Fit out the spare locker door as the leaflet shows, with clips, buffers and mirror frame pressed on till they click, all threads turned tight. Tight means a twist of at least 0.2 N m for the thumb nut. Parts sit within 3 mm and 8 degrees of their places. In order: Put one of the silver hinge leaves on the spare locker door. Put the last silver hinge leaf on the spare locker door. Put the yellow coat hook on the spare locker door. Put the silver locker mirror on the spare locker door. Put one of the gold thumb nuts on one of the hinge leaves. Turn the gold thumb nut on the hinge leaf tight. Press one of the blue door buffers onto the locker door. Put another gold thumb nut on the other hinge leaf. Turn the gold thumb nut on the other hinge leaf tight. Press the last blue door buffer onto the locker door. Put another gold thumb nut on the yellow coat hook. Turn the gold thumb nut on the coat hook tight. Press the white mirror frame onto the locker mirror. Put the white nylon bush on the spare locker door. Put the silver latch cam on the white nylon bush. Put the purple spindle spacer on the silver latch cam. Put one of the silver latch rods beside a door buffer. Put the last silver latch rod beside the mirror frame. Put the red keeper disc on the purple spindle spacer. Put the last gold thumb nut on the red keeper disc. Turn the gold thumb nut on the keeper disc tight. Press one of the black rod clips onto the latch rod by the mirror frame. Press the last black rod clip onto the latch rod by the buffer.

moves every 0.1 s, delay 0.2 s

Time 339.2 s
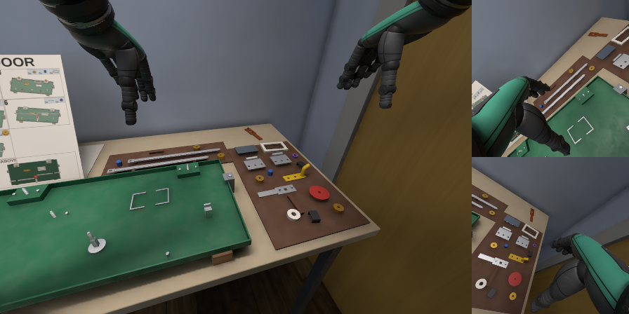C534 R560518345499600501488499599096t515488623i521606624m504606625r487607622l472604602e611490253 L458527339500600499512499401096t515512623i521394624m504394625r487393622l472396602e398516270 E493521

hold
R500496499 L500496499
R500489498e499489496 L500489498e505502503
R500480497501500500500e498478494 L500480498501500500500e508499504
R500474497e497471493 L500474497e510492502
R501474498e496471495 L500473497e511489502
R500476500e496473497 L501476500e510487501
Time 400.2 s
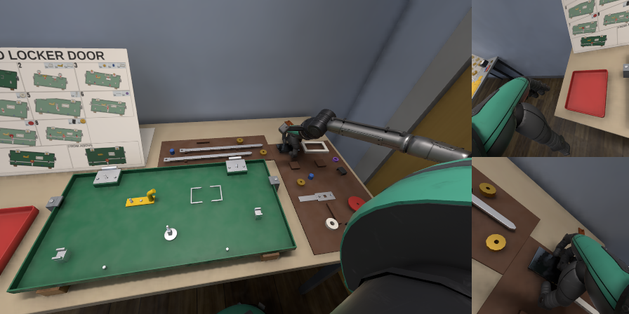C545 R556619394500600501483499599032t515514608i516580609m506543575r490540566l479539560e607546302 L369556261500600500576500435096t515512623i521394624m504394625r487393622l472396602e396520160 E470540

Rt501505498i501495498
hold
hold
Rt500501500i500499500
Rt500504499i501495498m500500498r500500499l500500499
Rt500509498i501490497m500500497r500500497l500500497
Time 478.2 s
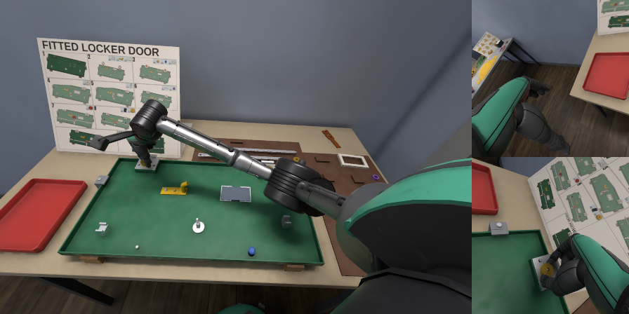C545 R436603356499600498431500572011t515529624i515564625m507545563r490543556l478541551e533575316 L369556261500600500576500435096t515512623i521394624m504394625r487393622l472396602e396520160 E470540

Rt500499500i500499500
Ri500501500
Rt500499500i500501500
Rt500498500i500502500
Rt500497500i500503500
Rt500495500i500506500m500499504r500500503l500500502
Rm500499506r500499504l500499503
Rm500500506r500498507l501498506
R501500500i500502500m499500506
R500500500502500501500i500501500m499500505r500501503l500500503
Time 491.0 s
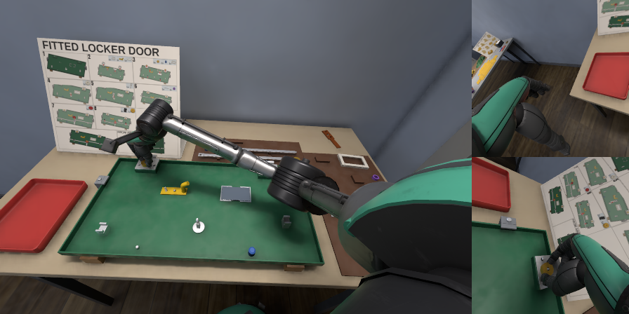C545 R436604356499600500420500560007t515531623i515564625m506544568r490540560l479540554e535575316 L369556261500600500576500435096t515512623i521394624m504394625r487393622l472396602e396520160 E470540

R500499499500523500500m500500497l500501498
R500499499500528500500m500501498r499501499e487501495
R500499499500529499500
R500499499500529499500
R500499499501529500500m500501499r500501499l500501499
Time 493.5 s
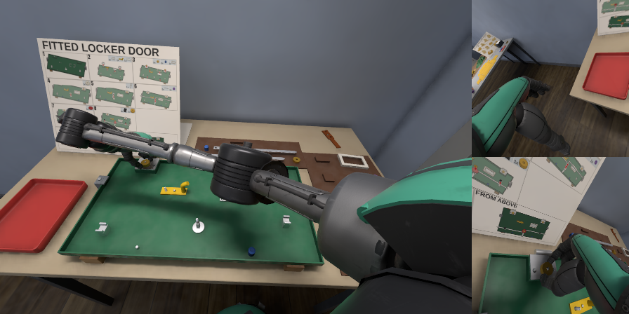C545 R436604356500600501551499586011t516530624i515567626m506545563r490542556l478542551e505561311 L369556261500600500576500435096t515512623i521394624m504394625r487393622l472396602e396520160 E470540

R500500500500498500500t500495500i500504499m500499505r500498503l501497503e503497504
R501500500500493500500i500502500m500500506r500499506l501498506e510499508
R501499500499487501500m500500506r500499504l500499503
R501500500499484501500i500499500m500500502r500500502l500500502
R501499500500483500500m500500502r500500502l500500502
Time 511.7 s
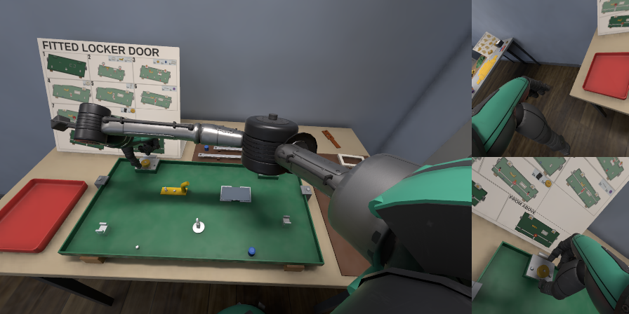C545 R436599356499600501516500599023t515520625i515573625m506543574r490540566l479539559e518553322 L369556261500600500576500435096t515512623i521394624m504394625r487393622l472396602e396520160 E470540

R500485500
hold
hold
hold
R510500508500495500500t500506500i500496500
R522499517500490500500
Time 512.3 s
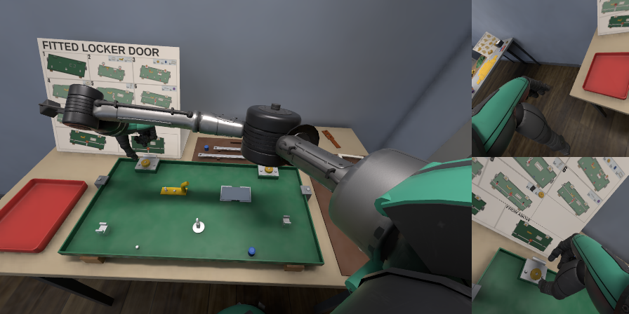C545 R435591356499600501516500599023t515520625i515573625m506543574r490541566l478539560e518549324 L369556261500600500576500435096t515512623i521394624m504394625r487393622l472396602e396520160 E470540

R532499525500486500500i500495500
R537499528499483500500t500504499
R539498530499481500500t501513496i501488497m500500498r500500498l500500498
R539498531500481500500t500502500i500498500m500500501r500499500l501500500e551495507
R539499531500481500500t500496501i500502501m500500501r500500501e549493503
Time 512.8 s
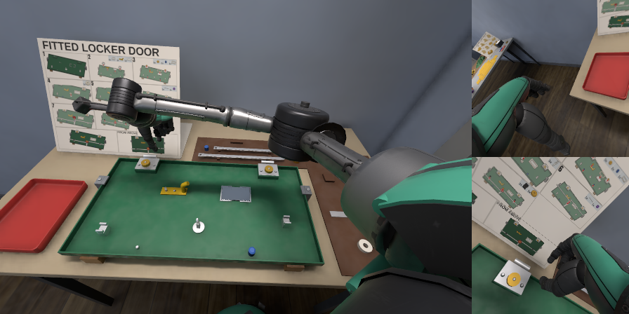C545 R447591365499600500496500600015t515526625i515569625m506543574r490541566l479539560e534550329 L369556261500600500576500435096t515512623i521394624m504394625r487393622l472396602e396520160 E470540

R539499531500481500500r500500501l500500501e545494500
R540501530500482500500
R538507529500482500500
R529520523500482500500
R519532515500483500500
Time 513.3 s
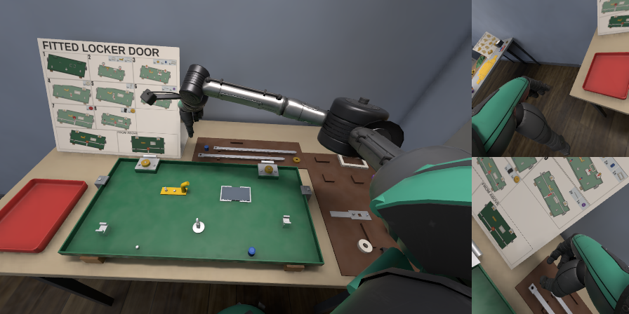C545 R469591382500600500461500592013t515527624i516567626m506543574r490540566l479539559e559548330 L369556261500600500576500435096t515512623i521394624m504394625r487393622l472396602e396520160 E470540

R510532507500487500500
R504525502500492500500
R500514500500496500500
hold
hold
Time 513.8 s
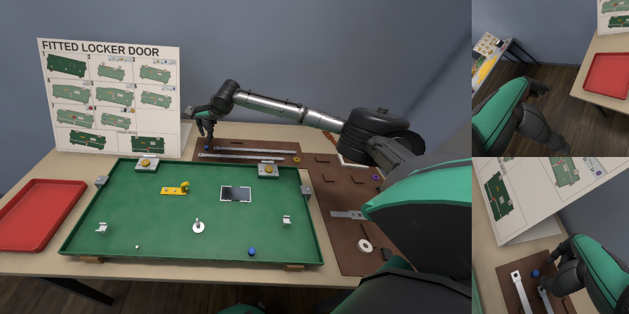C545 R478604389500600500438500579014t515526624i516567626m506543574r490540566l478539560e567551328 L369556261500600500576500435096t515512623i521394624m504394625r487393622l472396602e396520160 E470540

hold
R500506499
R500513499
R500517499
R500516500
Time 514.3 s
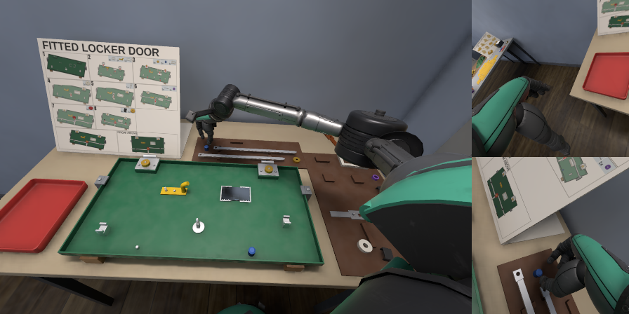C545 R478607389500600500437500578014t515526624i516567626m506543574r490540566l478539560e567552328 L369556261500600500576500435096t515512623i521394624m504394625r487393622l472396602e396520160 E470540

R500514500
R500511499e500501499
R500506499e500499500
hold
hold
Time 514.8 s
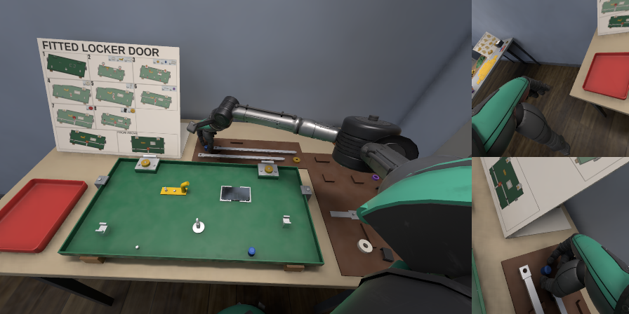C545 R478615389500600500437500578014t515526624i516567626m506543574r490540566l478539560e566555327 L369556261500600500576500435096t515512623i521394624m504394625r487393622l472396602e396520160 E470540

Rt500503500i500497500
Rt500506500i500495500
Ri500494500
Rt500505500i500494500
Rt500504500i500494500
Rt499500500i500498500
Rt500508498i501491497m500500499r500500499l501500499
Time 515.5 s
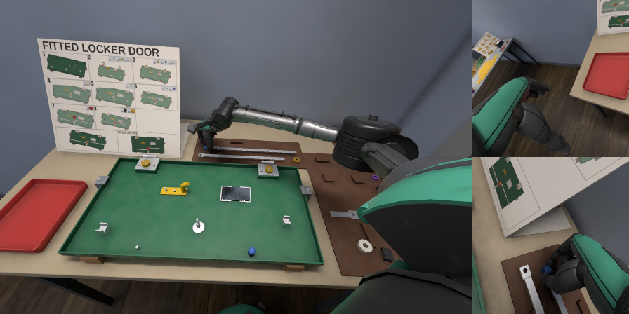C545 R478615389500600500437500578005t515532624i516561626m506543574r490540566l478539560e566554327 L369556261500600500576500435096t515512623i521394624m504394625r487393622l472396602e396520160 E470540

Rt502516494i503484493m500500497r500500497l501500497
Rt503522491i504480491
Rm500500497r500500497l501500497
Ri503480492m500500497r500500497
Rt503520493m500500497r500500497l500500498
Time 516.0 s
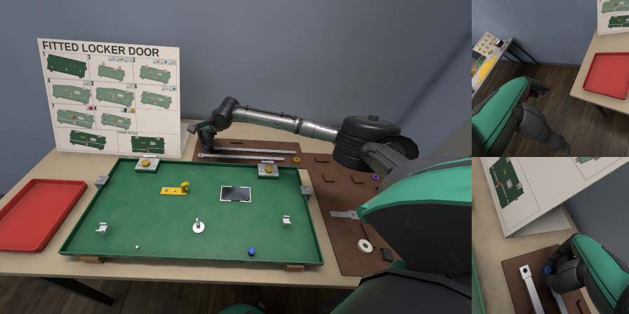C545 R478615389500600500437500578002t515534624i517559625m506543572r490540564l479539557e566554327 L369556261500600500576500435096t515512623i521394624m504394625r487393622l472396602e396520160 E470540

Rm500500497r500500497l500500498
R500499500t504515495i500483493m500500497r500500497l500500498
R500493500t504508498i498490497m500500497r500501497l500501498
R500486500t505508498m500500497l500501498
R500477500i502491497
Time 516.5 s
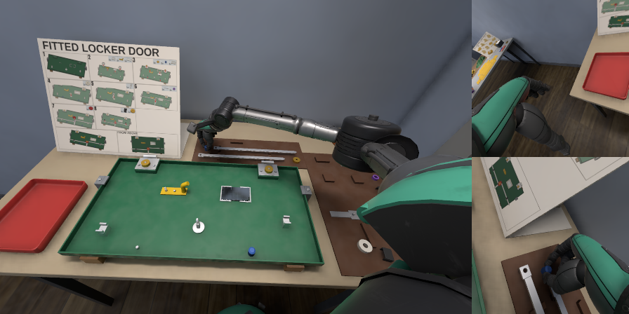C545 R478615389500600500438500578002t513534624i518559625m506544567r490540559l479539554e566554327 L369556261500600500576500435096t515512623i521394624m504394625r487393622l472396602e396520160 E470540

R500471500t502510497m500501498r499501499l500501499
R501464500
R500461499t499510497i501491497m500501499r500501499l500501499
R500464500
R500472500r500502499
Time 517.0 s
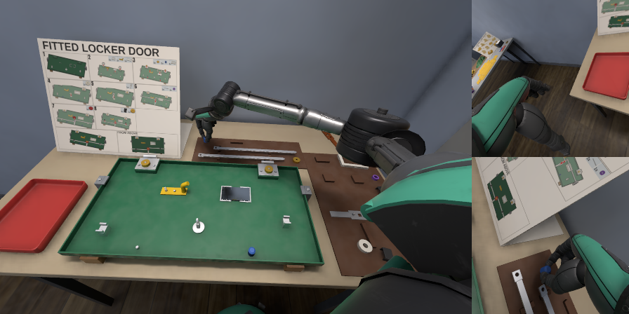C545 R478602389500600500438500578003t517533624i516559625m506544563r490541557l478541551e568550328 L369556261500600500576500435096t515512623i521394624m504394625r487393622l472396602e396520160 E470540

R500484500
R500495500i501490497
R500499500
hold
B499500499
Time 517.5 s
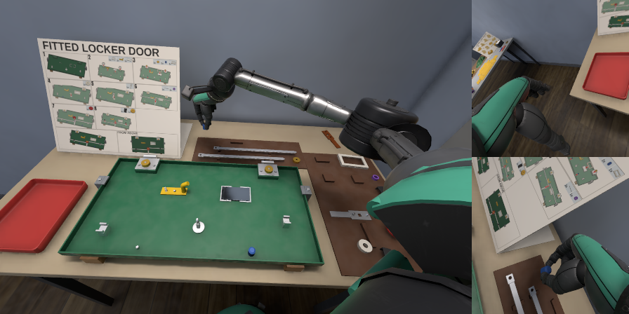C545 R478590389500600500438500578004t516533624i516559625m506545563r490543556l478542551e568547329 L369556261500600500576500435096t515512623i521394624m504394625r487393622l472396602e396520160 E470540

B490501491
B475502478
B462503465
B455504459
B455504460
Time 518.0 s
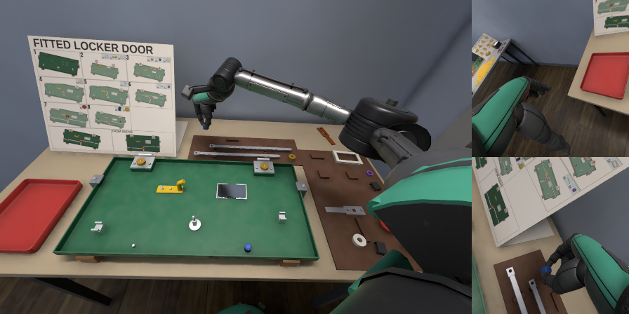C545 R478591388500600499437501578004t516533624i516559626m507545563r490543556l478542551e569546327 L370557261500600500576499435096t515512623i521394624m504394625r487393622l472396602e397519158 E470540

B464502467
B480501481
hold
hold
hold
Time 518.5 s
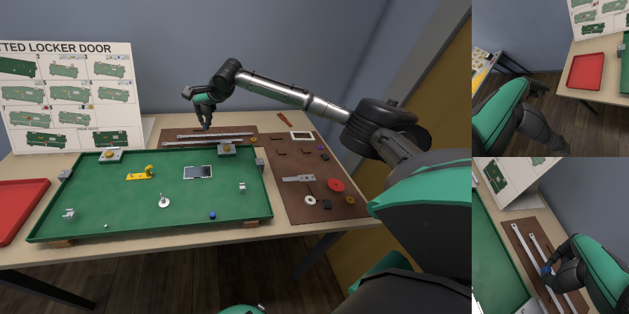C544 R478589390499600501438499578004t516533624i516559626m507545563r490543556l478542551e567547331 L369556261499600501576501435096t515512623i521394624m504394625r487393622l472396602e394520162 E470540

hold
hold
hold
hold
hold
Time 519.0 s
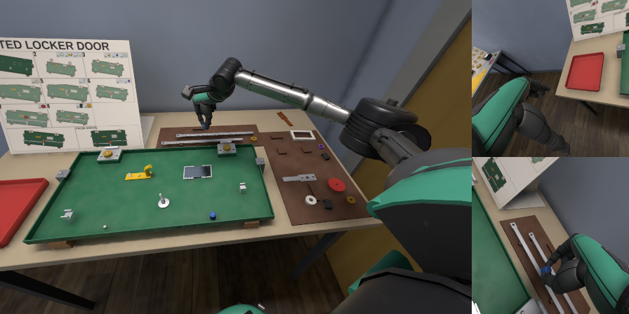C545 R478590389500600500437500578004t516533624i516559626m507545563r490543556l478542551e568547329 L369556261500600500576500435096t515512623i521394624m504394625r487393622l472396602e395520160 E470540

Rt499509498
hold
R498499494500499500500
R493499488500498500500
R486500479500496500500
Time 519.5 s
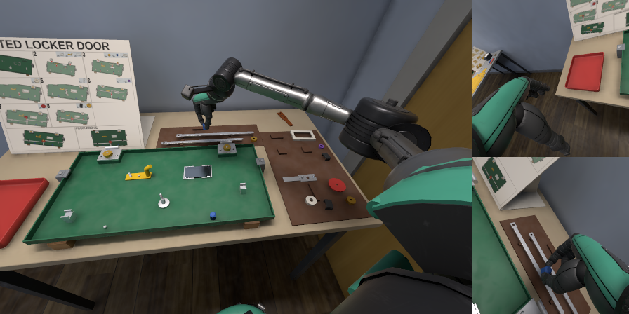C545 R478590389500600500437500578004t515533624i516559626m507545563r490543556l478542551e568547329 L369556261500600500576500435096t515512623i521394624m504394625r487393622l472396602e396520160 E470540

R480500470500494500500
R476500463500493500500
R474500459500492500500
R473500457500492500500
R473500457500492500500t502511497i502489497e488502502
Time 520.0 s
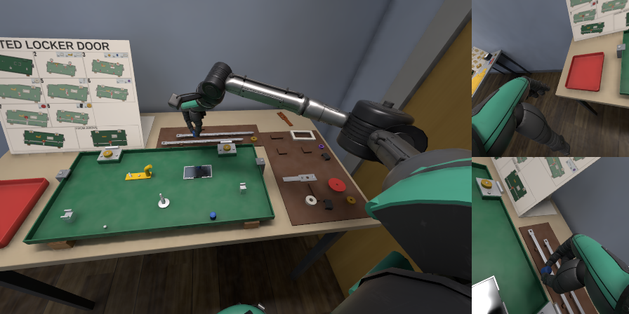C545 R470590376500600500431500572004t515533624i516559626m507545563r490543556l478542551e567548329 L369556261500600500576500435096t515512623i521394624m504394625r487393622l472396602e396520160 E470540

R472500458500491500500t502512496i502488496e486501503
R472499458500491500500t502514496i503486495
R473500457499492500500
R473499457500492501500i502486495
R473500457500492501500t501509497i500490497
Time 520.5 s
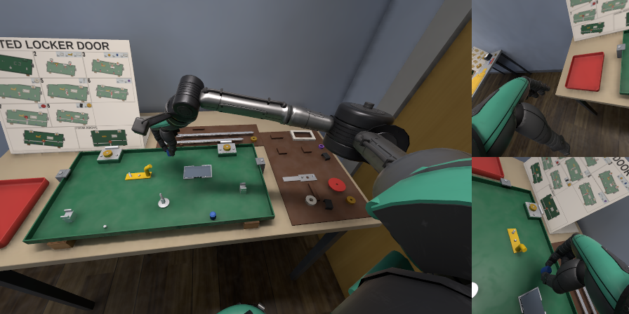C545 R455590353500600501420499561003t515534624i516559626m507545563r490543556l478542551e559550330 L369556261500600500576500435096t515512623i521394624m504394625r487393622l472396602e396520160 E470540

R473500457500492500500
R472500457500492500500e472501499
R472499458500491500500
R473500458500491500500
R473503458500492500500
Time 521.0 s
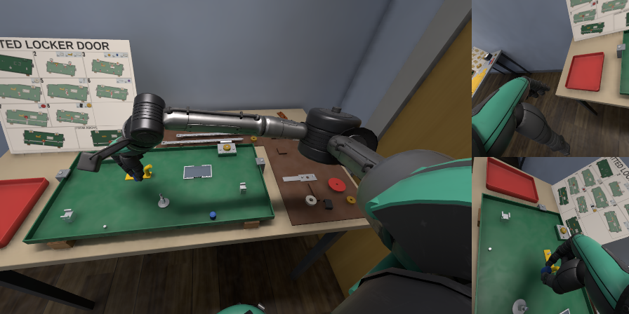C545 R440590330499600501412499548004t515533624i516559626m507545563r490543556l478542551e546553330 L369556261500600500576500435096t515512623i521394624m504394625r487393622l472396602e396520160 E470540

R477512464500492501500
R483525473500492501500
R491530484500494500500t501511497i502489496
R497526494500496500500e499508497
R500517499500498501500t501513496i502487495
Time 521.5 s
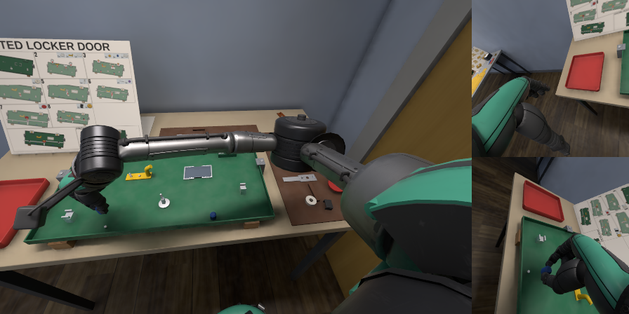C545 R427596310499600501406499534004t515533624i516559626m507545563r490543556l478542551e532557326 L369557261500600500576500435096t515512623i521394624m504394625r487393622l472396602e396520160 E470540

R500507500t501510497i501490497
hold
hold
hold
R500501500499500500500
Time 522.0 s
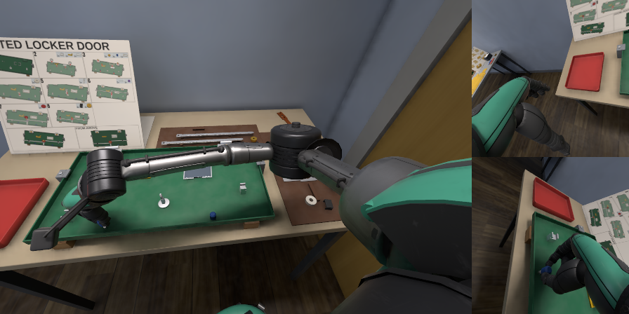C545 R426604308499600501405498530004t515533624i516559626m507545563r490543556l478542551e532559325 L369556261500600500576500435096t515512623i521394624m504394625r487393622l472396602e396520160 E470540

R500504499498500501500
R500504499498500501500
R500503499
R500503500
R500504500
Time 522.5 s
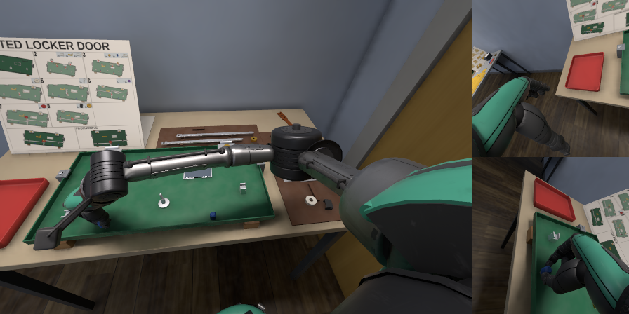C545 R426605307498600499405498530004t515533624i516559626m507545563r490543556l478542551e533560325 L369556261500600500576500435096t515512623i521394624m504394625r487393622l472396602e396520160 E470540

hold
hold
hold
R500500500
R500501500
